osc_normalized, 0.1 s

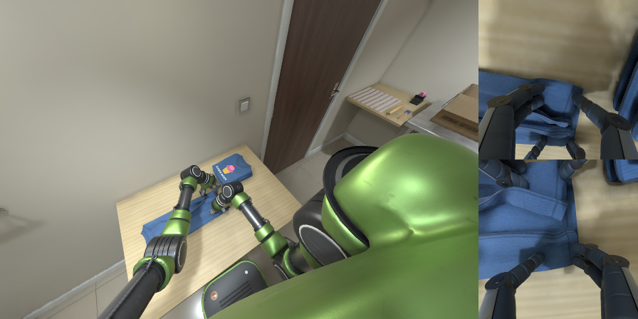R 441 -126 881, 17 -5 -98, 2 -100 6, 40, tips 0 -29 145, 12 29 147, -12 28 147. L 556 -115 880, -8 4 -100, 2 -100 -4, 40, tips 0 29 145, 12 -28 147, -12 -28 147. Base. Camera 98 -39 1737, 54 -32 -78, -50 -86 0

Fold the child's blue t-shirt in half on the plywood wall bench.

[0.000, 0.000, 0.000, 0.000, 0.000, 0.000, 0.35, 0.000, 0.000, 0.000, 0.000, 0.000, 0.000, 0.000, 0.000, 0.000, 0.000, 0.000, 0.000, 0.000, 0.000, 0.000, 0.36, 0.000, 0.000, 0.000, 0.000, 0.000, 0.000, 0.000, 0.000, 0.000, 0.000, 0.000, 0.000]
